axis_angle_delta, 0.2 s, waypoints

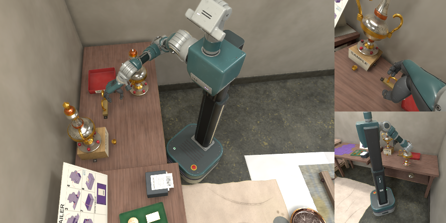R 384 -358 966, 4 6 -100, 87 -50 1, 46, tips 15 16 124, 23 78 125, 6 78 125, -10 40 66, -21 39 60. Base. Camera 722 439 2165, -35 -38 -86, -73 68 0

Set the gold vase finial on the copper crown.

position: 3.2 2.5 -3.3; rotation: -0.02 0.07 -1.00 16.1; gripper: 4.7; thumb: 0.0 0.0 0.0; index: 0.0 0.0 0.0; middle: 0.0 0.0 -0.1; ring: 0.0 0.0 0.0; little: 0.0 0.0 0.0
base: 0.0 0.0 0.0
